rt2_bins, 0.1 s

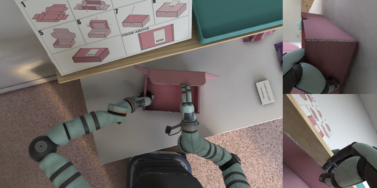R 551 -27 236, 96 9 -26, 26 5 97, 9, tips 13 33 104, 18 55 106, 3 56 105. L 552 109 23, 59 -5 -81, 1 100 -5, 3, tips 12 -32 104, 18 -46 105, 7 -47 105. Base. Camera 438 121 1184, 9 0 -100, 3 -100 0

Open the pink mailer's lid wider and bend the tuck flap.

0 128 128 127 128 128 128 238 128 128 128 128 127 128 128 128 128 128 128 128 128 128 128 255 128 128 128 128 128 128 128 128 128 128 128 128
